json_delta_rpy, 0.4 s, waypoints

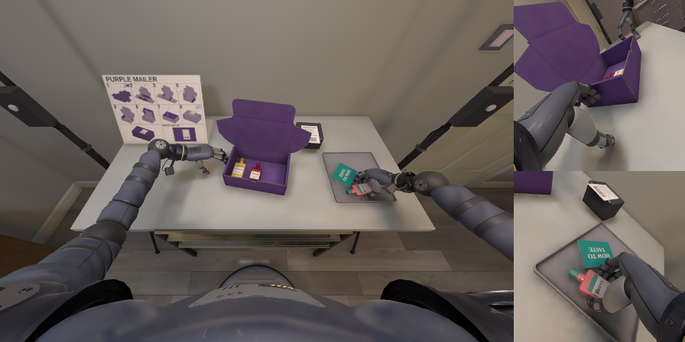R 465 -423 317, -2 10 -99, 97 24 0, 43, tips 16 17 125, 21 76 126, 4 76 126, -13 75 122, -28 73 109. L 561 172 332, 4 -38 -92, -31 88 -37, 77, tips 15 -1 124, 21 -93 125, 4 -93 125, -12 -94 121, -28 -95 107. Base. Head 0 54. Camera 123 0 918, 58 0 -81, 0 -100 0

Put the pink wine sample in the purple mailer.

{"right": {"position": {"x": -0.2, "y": 8.1, "z": 39.3}, "rotation": {"roll": 0.0, "pitch": 0.0, "yaw": 1.5}, "grip": 0.30, "thumb": {"thumb_x": 0.5, "thumb_y": 23.0, "thumb_z": -4.9}, "index": {"index_x": -0.2, "index_y": -13.3, "index_z": -2.2}, "middle": {"middle_x": 0.1, "middle_y": -6.5, "middle_z": -1.3}, "ring": {"ring_x": 0.3, "ring_y": -2.8, "ring_z": -0.8}, "little": {"little_x": 0.1, "little_y": -1.0, "little_z": 0.0}}, "left": {"position": {"x": 0.2, "y": 0.1, "z": -0.2}, "thumb": {"thumb_x": -0.3, "thumb_y": 0.5, "thumb_z": 0.0}, "index": {"index_x": 0.0, "index_y": -0.1, "index_z": 0.0}, "middle": {"middle_x": -0.1, "middle_y": 0.3, "middle_z": 0.0}, "little": {"little_x": 0.0, "little_y": -0.1, "little_z": 0.1}}, "head": {"pan": -0.1, "tilt": 0.0}}
